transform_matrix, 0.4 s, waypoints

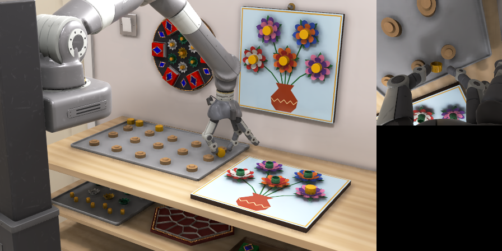R 702 10 843, 3 5 -100, 95 -33 2, 37, tips 0 -31 176, 30 124 157, 0 29 178, -30 117 163. Base. Camera -680 -1134 1527, 69 65 -32, 69 -72 1
matrix: 0.324 0.946 0.032 0.702 0.944 -0.325 0.048 0.010 0.056 0.015 -0.998 0.843; gripper: 0.037; thumb: 0.000 -0.031 0.176; index: 0.030 0.124 0.157; middle: 0.000 0.029 0.178; ring: -0.030 0.117 0.163
base: 0.000 0.000 0.000

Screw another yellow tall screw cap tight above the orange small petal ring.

matrix: 0.324 0.945 0.031 0.716 0.944 -0.326 0.050 0.006 0.057 0.013 -0.998 0.843; thumb: 0.000 -0.032 0.176; ring: -0.030 0.122 0.160
